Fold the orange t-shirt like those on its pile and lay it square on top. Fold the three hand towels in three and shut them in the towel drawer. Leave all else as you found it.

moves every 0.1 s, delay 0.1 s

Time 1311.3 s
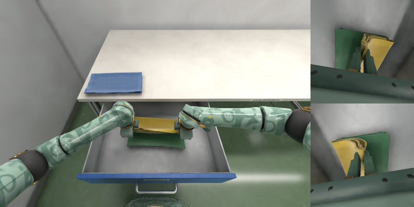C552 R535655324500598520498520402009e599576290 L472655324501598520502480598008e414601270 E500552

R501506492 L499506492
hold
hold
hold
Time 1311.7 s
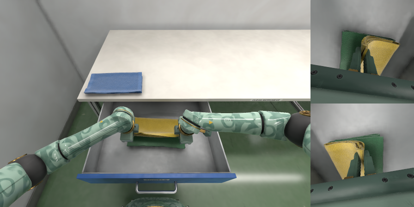C552 R535657321500598519499519402009e599577289 L472658322500598519502481598008e414601268 E500552

R500504494 L499504495
R500509489499501499500 L499509490499500500500
R500510487 L499511487
R500509489499500500500 L499509488499499500500
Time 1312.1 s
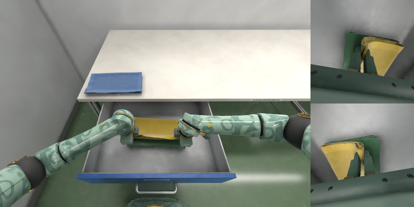C552 R534660318500598519499519402009e599579288 L472661318501598518502482598008e413602266 E500552

R500506492 L499506492
hold
R501500499
hold
R501500500500501500519 L500499500500500501520
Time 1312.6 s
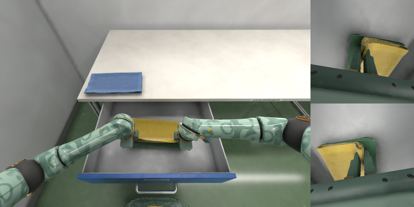C552 R534662316500598518499518402009e599580287 L472662316501598518501482598008e413603265 E500552

hold
R500499500
hold
hold
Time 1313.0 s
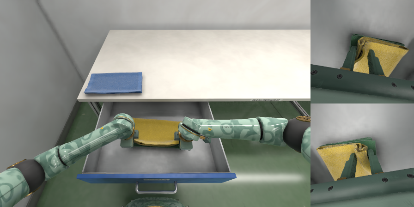C552 R535662316500598518498518402028e599580287 L472662316500598518501482598028e413603265 E500552

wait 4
R499499500
hold
hold
R500500499
R500500498499500500500 L500500499
